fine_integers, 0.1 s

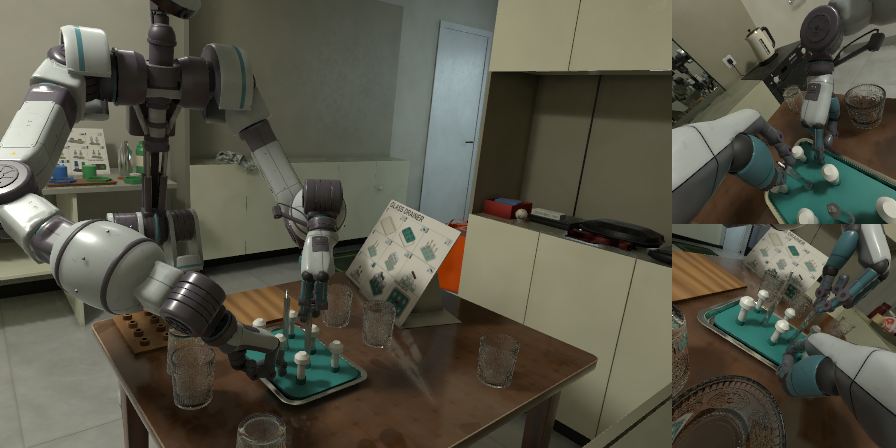R 721 7 22, -1 6 -100, -10 99 6, 0, tips 44 96 117, 40 137 149, 7 50 80. L 688 146 145, -1 -1 -100, -91 41 1, 0, tips 10 -49 153, 36 -67 154, 9 -56 87. Base. Camera 1494 -330 572, -81 53 -24, 53 85 7
72097,658,2199,1602,-31251,-886,0,4407,9585,11726,3990,13661,14856,729,5014,8032,68843,14647,14490,17046,-26211,-53,0,993,-4920,15263,3571,-6727,15434,896,-5604,8651,0,0,0

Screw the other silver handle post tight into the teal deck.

72123,439,1117,1547,-31363,-71,0,4487,9575,11752,3701,12534,15244,728,5016,8022,68980,14630,14290,17033,-26202,-70,0,1093,-4320,15263,3471,-7227,15434,897,-5604,8662,17,1,1
